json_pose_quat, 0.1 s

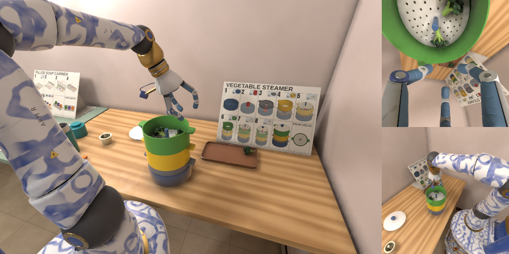R 451 -46 269, 23 -38 -90, 96 -8 28, 57, tips 0 -37 147, 31 18 147, -31 18 147. Base. Camera -88 -261 540, 81 29 -51, 32 -95 -3
{"arm": {"position": [0.451, -0.046, 0.269], "rotation": [0.222, 0.734, 0.641, -0.040], "gripper": 0.057, "thumb": [0.000, -0.037, 0.147], "index": [0.031, 0.018, 0.147], "middle": [-0.031, 0.018, 0.147]}, "base": [0.000, 0.000, 0.000]}

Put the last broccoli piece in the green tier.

{"arm": {"position": [0.478, -0.084, 0.258], "rotation": [0.194, 0.780, 0.595, -0.023], "gripper": 0.058, "index": [0.032, 0.018, 0.147], "middle": [-0.032, 0.018, 0.147]}}
